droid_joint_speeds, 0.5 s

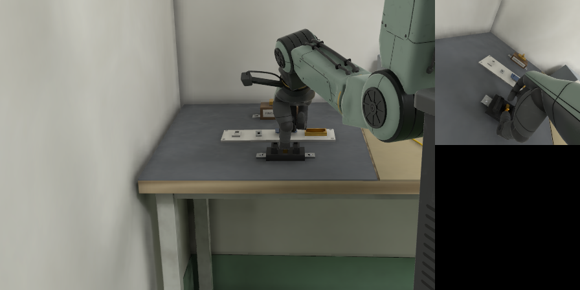R joints -1 2 98 -14 -65 28, 596 -20 848, 1 4 -100, 91 -41 0, 17, tips 22 31 129, 23 81 131, 8 52 82, -14 49 72. Torso joints 748. Camera -588 501 1300, 90 -28 -33, -31 -95 -5

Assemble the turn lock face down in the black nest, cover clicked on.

[0.20, 0.20, -0.14, 0.11, -0.02, -0.22, 0.84, 0.000, 0.000, 0.000, 0.000, 0.000, 0.000, 0.000, -0.001, 0.009, 0.001, -0.001, 0.010, 0.000]
